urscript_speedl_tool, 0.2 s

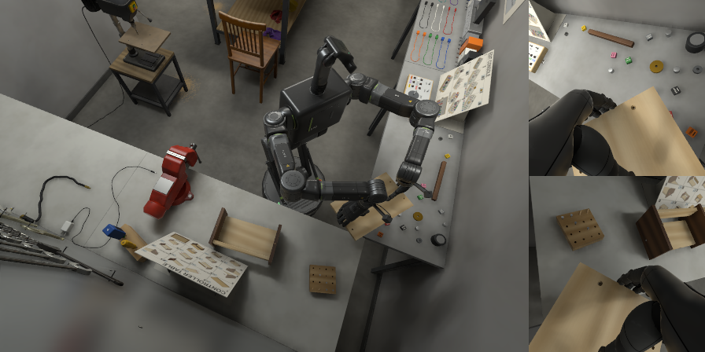R 385 1139 306, 34 94 7, -85 34 -40, 96, tips 15 -12 123, 21 105 124, 4 107 125, -13 107 122, -28 104 102. L 580 1138 414, -24 94 -25, -79 -34 -52, 96, tips 15 12 123, 21 -105 124, 4 -107 126, -12 -107 122, -28 -104 102. Base. Camera 1380, -1 91 41, 100 1 0

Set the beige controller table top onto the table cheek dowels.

speedl(in_tool([0.000, -0.003, 0.001, 0.00, 0.00, 0.00]), a=5) # right
rq_move(22) # right
set_thumb([0.000, 0.000, 0.000]) # right
set_index([0.000, 0.000, 0.000]) # right
set_middle([0.000, 0.000, 0.000]) # right
set_ring([0.000, 0.000, 0.000]) # right
set_little([0.000, 0.000, 0.000]) # right
speedl(in_tool([0.001, -0.003, -0.001, 0.00, 0.00, 0.00]), a=5) # left
rq_move(20) # left
set_thumb([0.000, 0.000, 0.000]) # left
set_index([0.000, 0.000, 0.000]) # left
set_middle([0.000, 0.000, 0.000]) # left
set_ring([0.000, 0.000, 0.000]) # left
set_little([0.000, 0.000, 0.000]) # left
set_base([0.000, -0.005, -0.02])
